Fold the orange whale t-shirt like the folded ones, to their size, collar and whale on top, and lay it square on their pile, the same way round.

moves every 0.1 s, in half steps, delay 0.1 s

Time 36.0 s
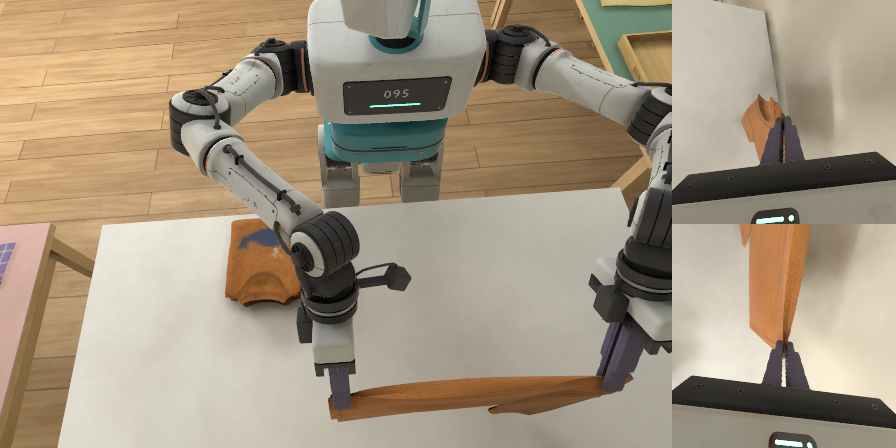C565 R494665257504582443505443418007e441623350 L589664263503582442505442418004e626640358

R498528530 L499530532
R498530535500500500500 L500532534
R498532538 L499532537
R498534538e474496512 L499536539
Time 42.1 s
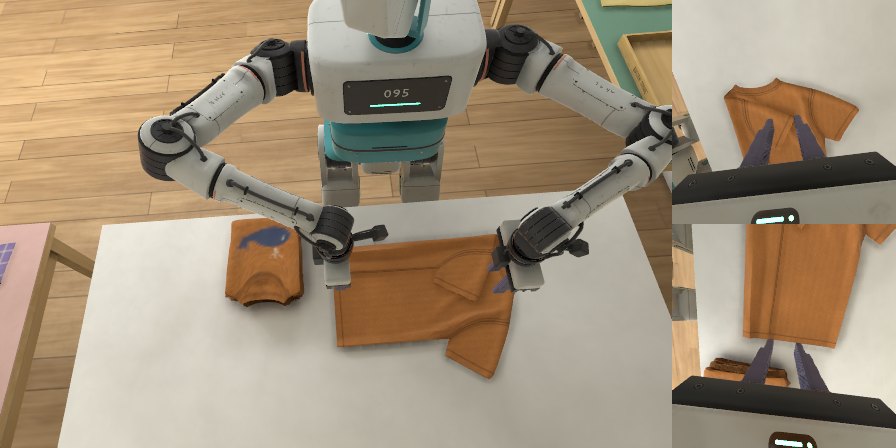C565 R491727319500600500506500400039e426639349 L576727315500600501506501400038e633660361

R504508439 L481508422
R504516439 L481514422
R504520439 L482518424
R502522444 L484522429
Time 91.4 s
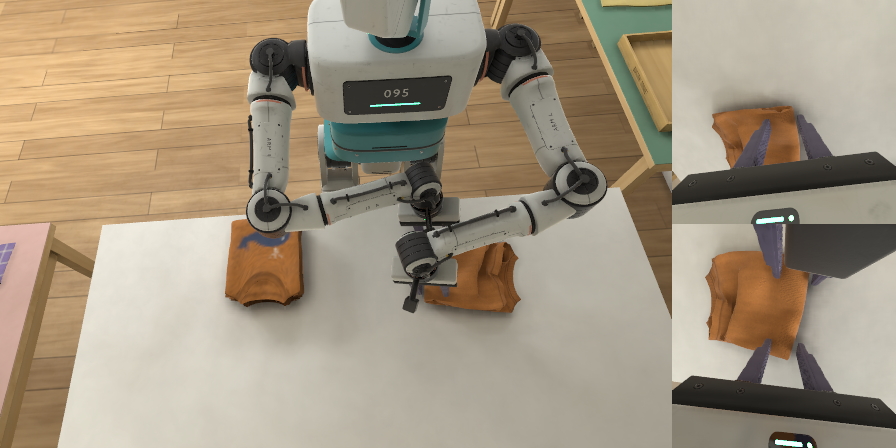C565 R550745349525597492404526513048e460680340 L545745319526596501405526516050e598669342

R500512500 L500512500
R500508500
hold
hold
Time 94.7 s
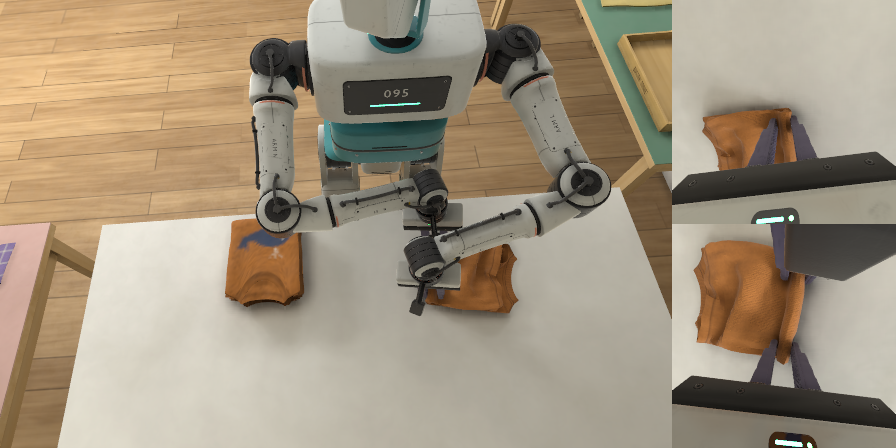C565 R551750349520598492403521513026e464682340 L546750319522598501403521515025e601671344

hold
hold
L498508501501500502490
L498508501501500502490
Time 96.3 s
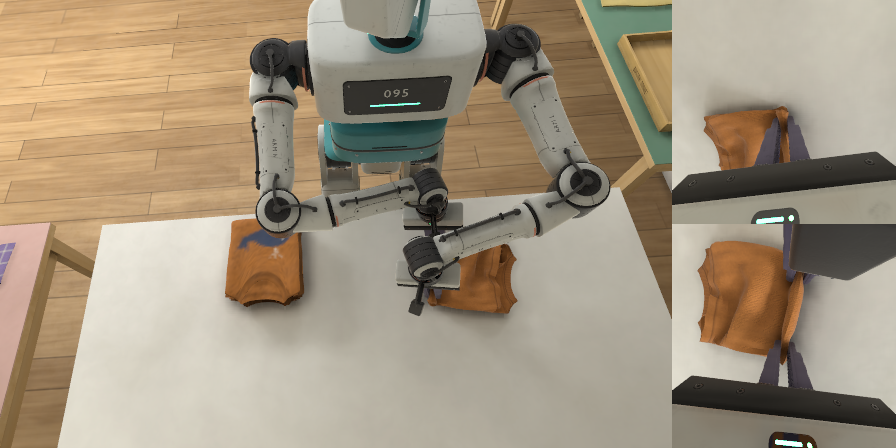C565 R552750349521597492403522513012e464682340 L546750319522597501404522515013e601671343

R500504500500500500494 L501504497500500500493
hold
L499506498501500502495
L499508498501500502495
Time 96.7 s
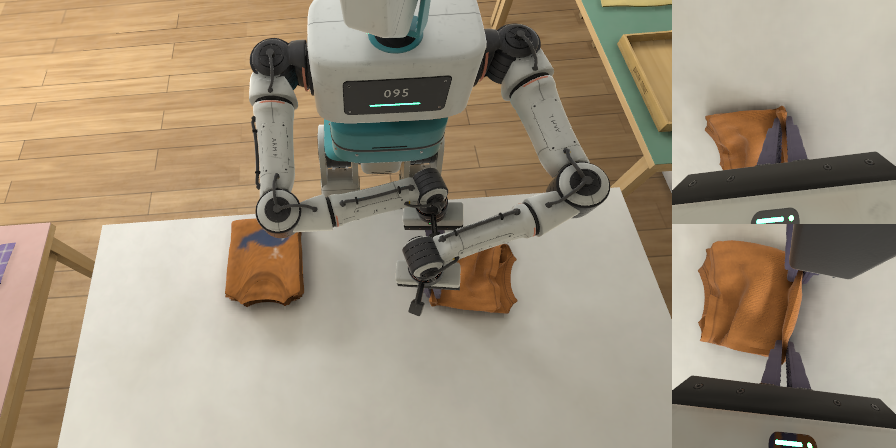C565 R552749349521597492403522513009e464682340 L547749319523597502404522515008e601671343

L499506498500500500495
hold
hold
L499508498499502503500
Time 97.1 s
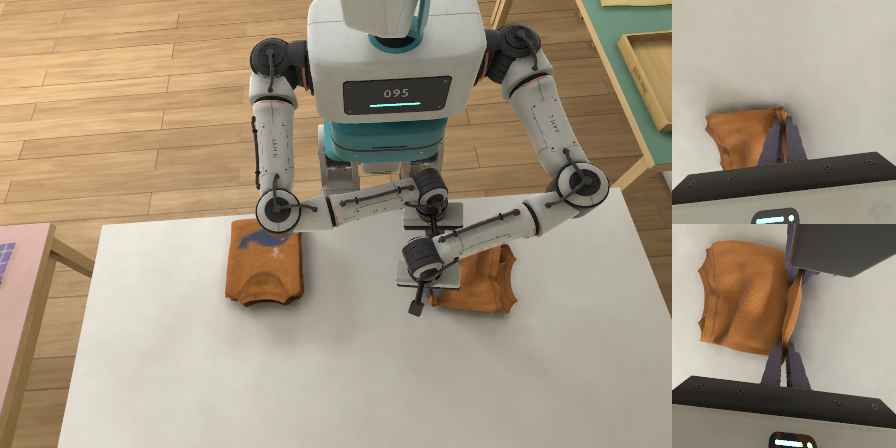C565 R552749349521597492403522513009e464682340 L547749319523597502404523515008e600671343

hold
hold
R499496498501502502500 L500500500
R502490499502504504500 L502494499502502504500
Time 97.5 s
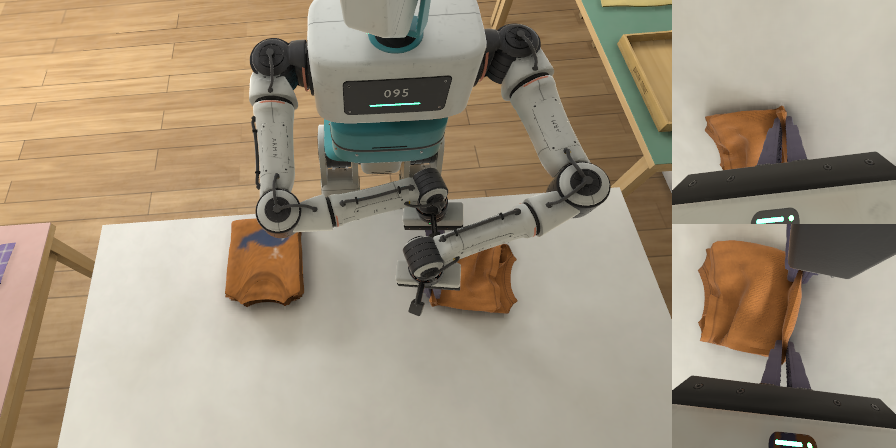C565 R551749349521597492403522513009e464681340 L547749319523597501404522516008e601671343

R504484500 L502488499
R504476500 L504480498
R506470499501500502500 L505470497501500502500
R510464497500500504500 L510464497500500504500
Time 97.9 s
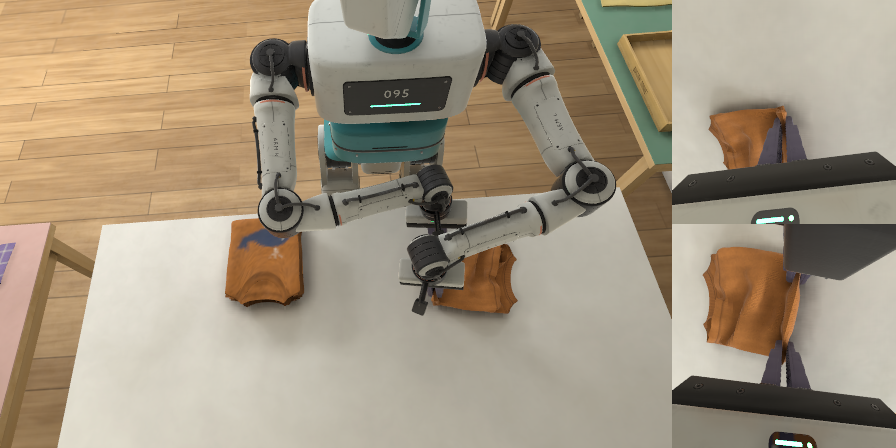C565 R553743349519598492403519515008e466679340 L548743318520598502403519517008e603669344

R513456495500500504500 L514456497500500504500
R516450496500500504500 L514450497500500504500
R514448497501502506500 L513446495501500506500
R514446497502502508500 L515444494503500505500
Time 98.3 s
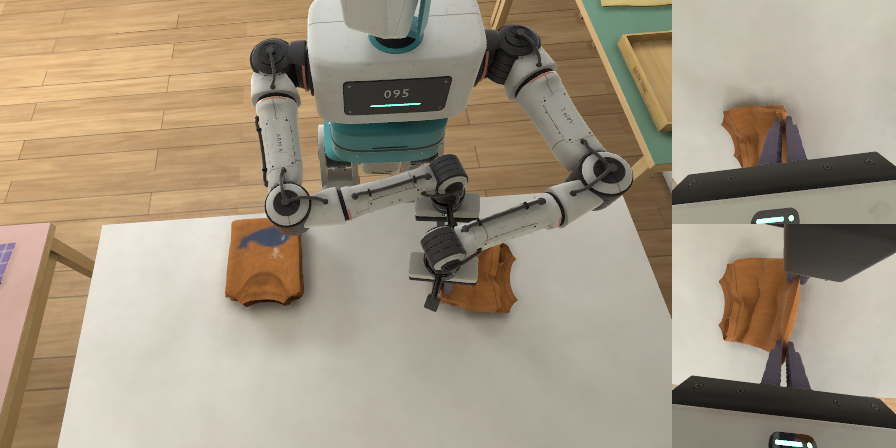C565 R556734348515599493402516515008e472673339 L550734318516599502403516517008e609664345

R513442495501500506500 L515444494503500505500
R511442494501500506500e528456501 L511444494501500506500
R508444493501500506500 L508442493501498506500e515468508
R505444493501498506500 L505442493502498508500
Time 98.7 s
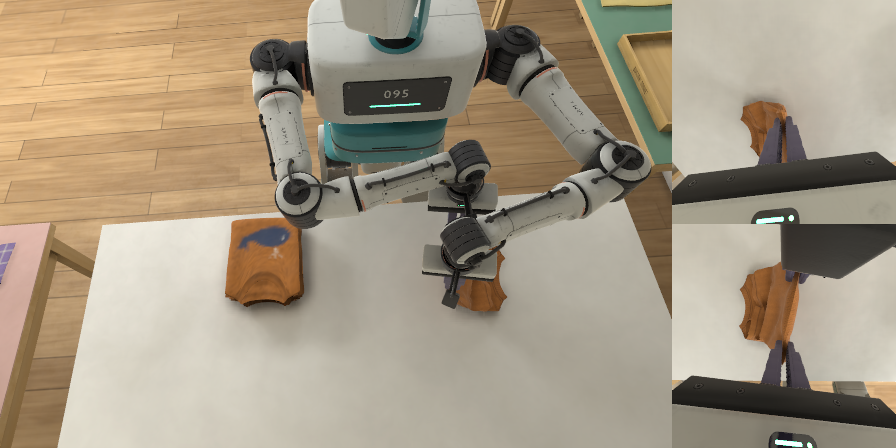C565 R558721347510599493402511516008e478664339 L553721316511599503402511516008e613658347

R503442494502498508500 L505442493502498508500
R502440492500498509500e524452507 L507442492502496508500
R501440493500496509500e516434509 L506442490502494508500
R500444491500494509500e516432512 L506442490501494506500
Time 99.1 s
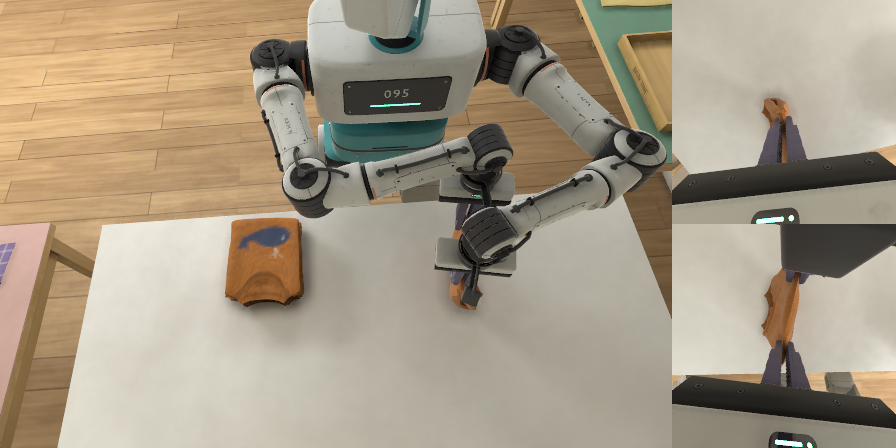C565 R559708345504600494401504513008e482653341 L554708314505600505401504514008e615653349

R500448491502494508500e515438515 L506446490501494506500e507468508
R498450492502494508500e511442517 L506450490500492509500e510462510
R493454490499492507500e509448516 L503456489500490509500e507470510
R490458490499488507500e505460513 L502458487499486507500
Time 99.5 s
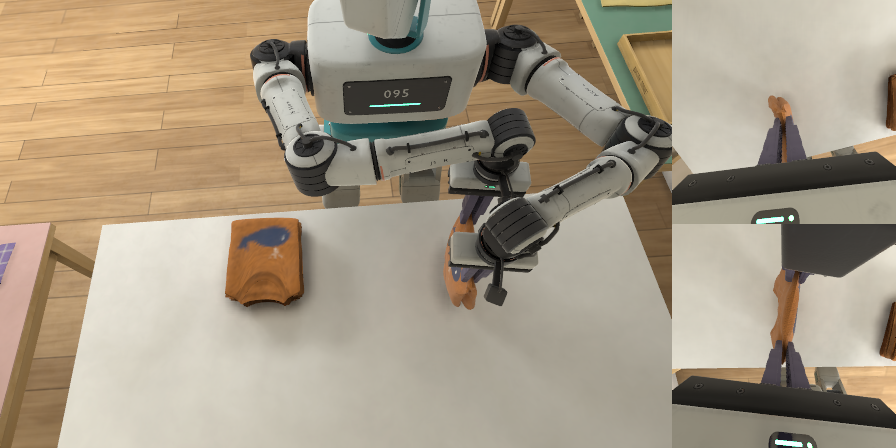C565 R558695343497600495400498507008e485640344 L556696312498600505400498506008e617646350

R484462488501484506500e499464512 L502462487501482506500
R479464486501480506500e495460512 L501464486501480506500
R474466485499476507500e488460511 L500466487499476507500
R469468485499472507500e483462511 L500466487499472507500
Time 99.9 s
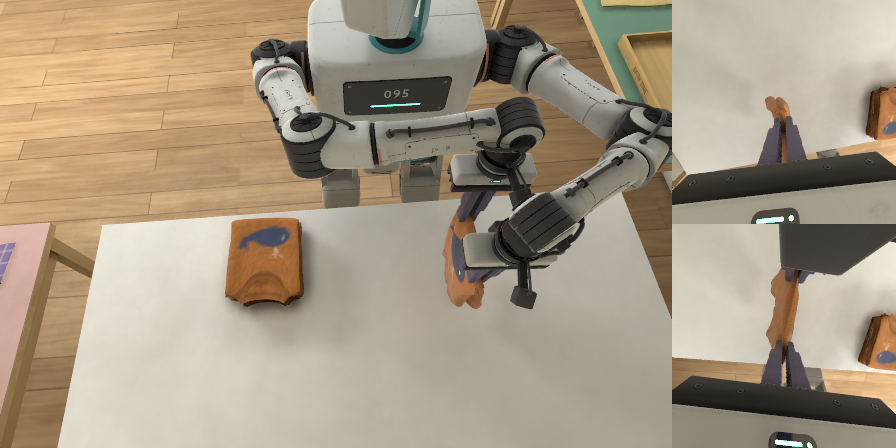C565 R554688340494600494400493493008e483632347 L556689309493600505401493492008e617643351

R465470482499470507500e480472506 L500470487498468505500
R467474481499472507500e480476506 L498476488498470505500
R481486490500482504500 L498486492497482504500
R494496497
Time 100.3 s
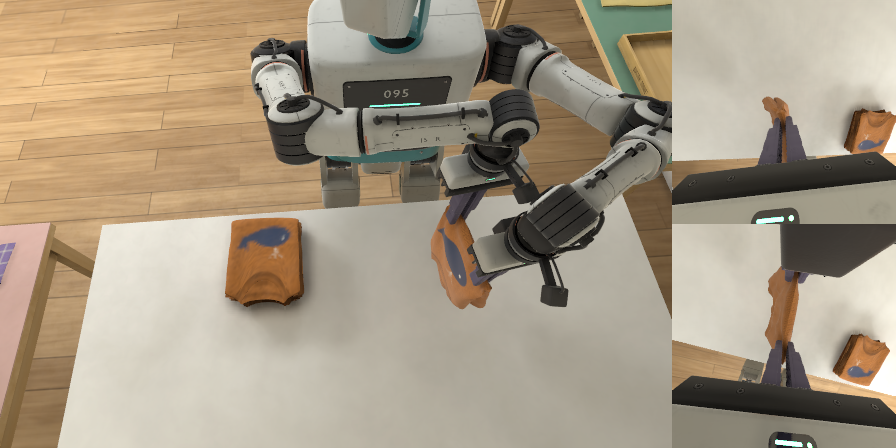C565 R547683337491599493404489474008e480627348 L555683307488599502404489473008e617641352

L500500500500498500500
hold
L500500500
hold
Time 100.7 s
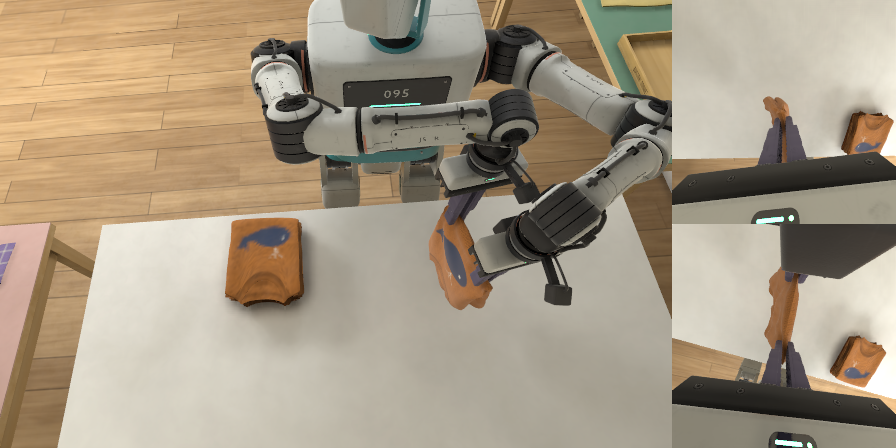C565 R547683337490599493404489474008e480627348 L556683307488599502405489472008e617641352

hold
hold
hold
hold
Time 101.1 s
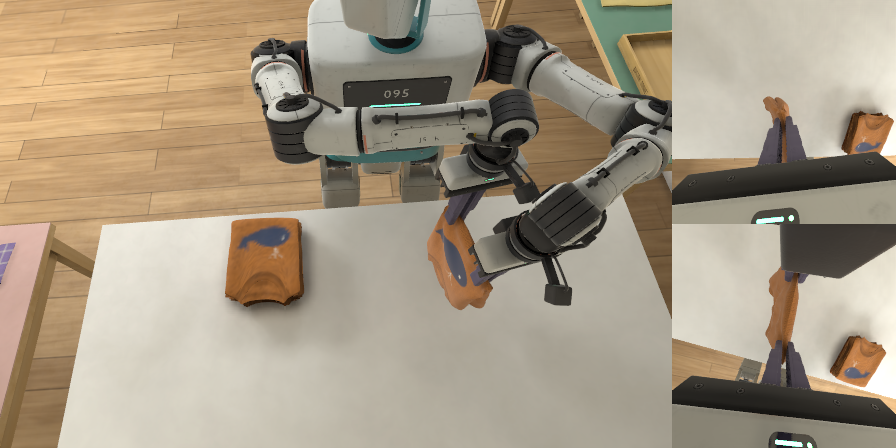C565 R547683337490599493404489474008e480627348 L556683307488599502405489472008e617641352

hold
hold
hold
hold
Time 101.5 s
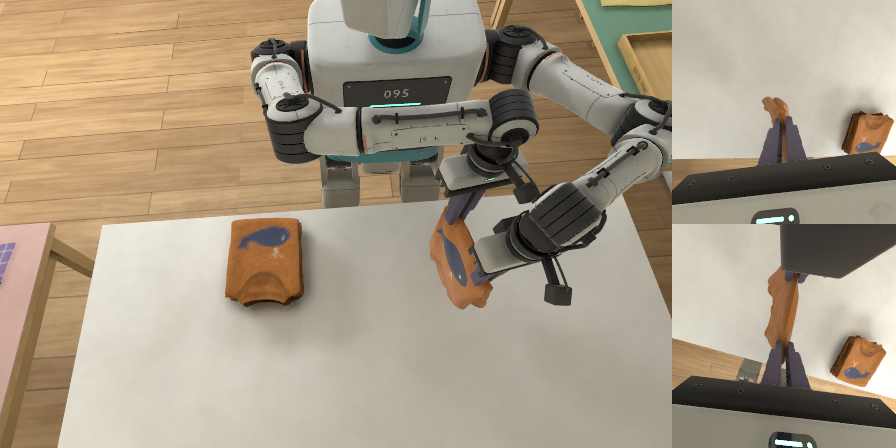C565 R547683337490599493404489474008e480627348 L556683307488599502405489472008e617641352

hold
hold
hold
hold
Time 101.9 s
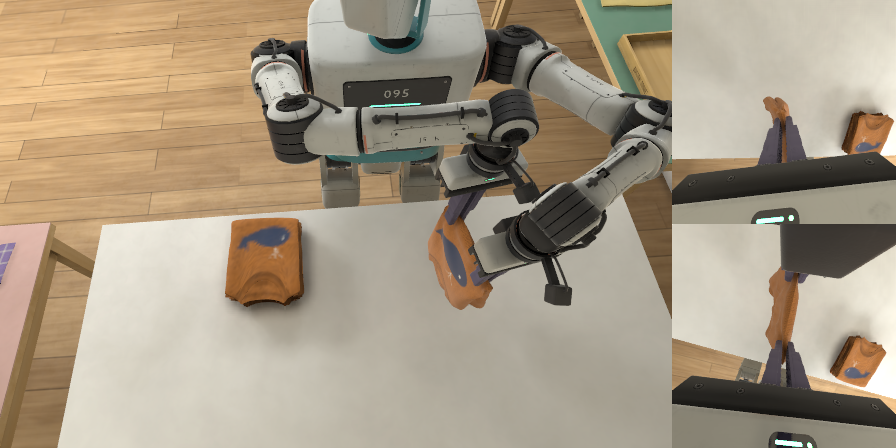C565 R547683337490599493404489474008e480627348 L556683307488599502405489472008e617641352

hold
hold
R496498493498494501500 L502498495501494502500
R491498487498488501500 L504496491499488503500
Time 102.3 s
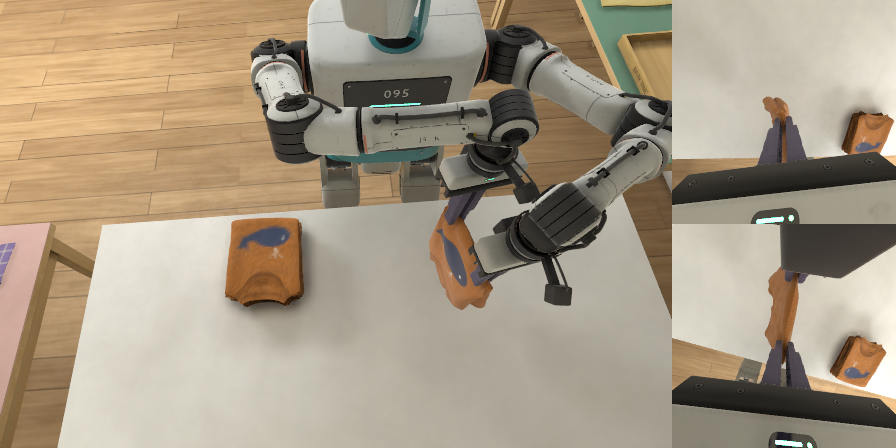C565 R547683336490599492405488471008e479627348 L556683306487599502405488470008e617641352

R489498483496484502500 L506496490499484503500
R489498483497482504500 L506496490497482504500
R488496482498480505500 L507496487498480505500
R486496478498480505500 L507496487498480505500
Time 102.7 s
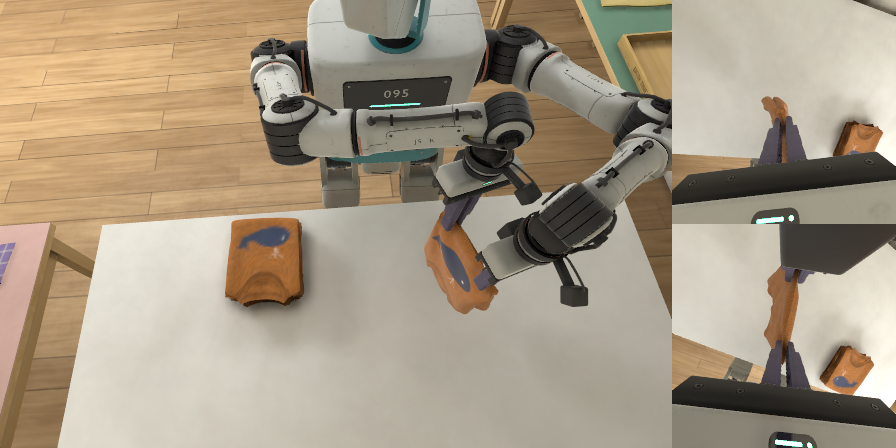C565 R544682332489599489410486460008e478627347 L557682304485599499410486459008e619641353

R485496476497480506500 L507496487497478506500
R486496474497478506500e492484507 L507496487497476506500
R486494474497476506500e490476510 L509496486497474506500
R485494472496474505500e489484506 L509496486496474505500
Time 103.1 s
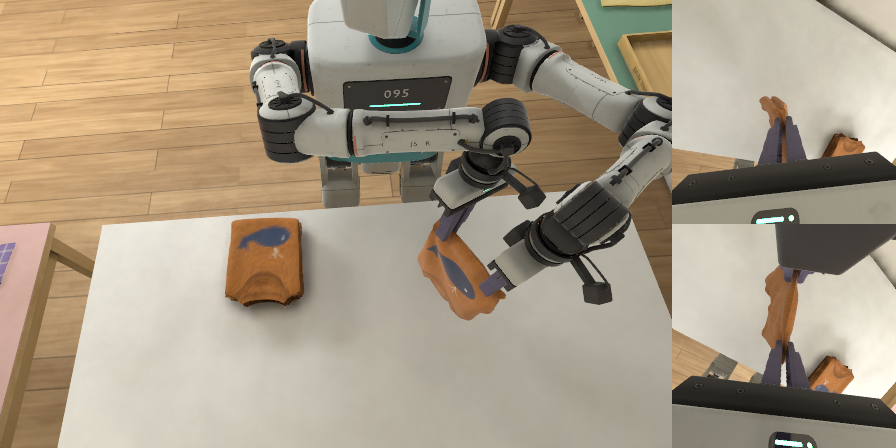C565 R541681327487598485418481446008e476624348 L559681301481598493420480444008e622641355

R486496469494472506500 L506496486496474505500
R485496467494472506500 L506494486494472506500
R486496465494472506500 L509494486494470506500
R486496465494472506500 L509496486494470506500
